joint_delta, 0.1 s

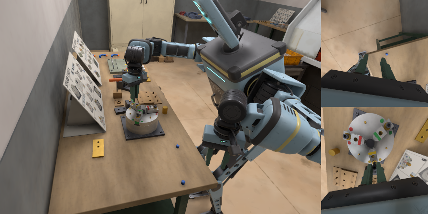R joints 122 20 -82 86 91 -99 -55, 545 -76 152, 1 0 -100, 86 51 1, 12. L joints 133 85 -87 120 -80 104 -83, 383 428 182, 0 0 -100, 87 -49 0, 36. Torso joints 381. Base. Camera 714 813 661, -28 -80 -53, -96 28 8

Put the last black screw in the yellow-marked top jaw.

R498502499500498501498497
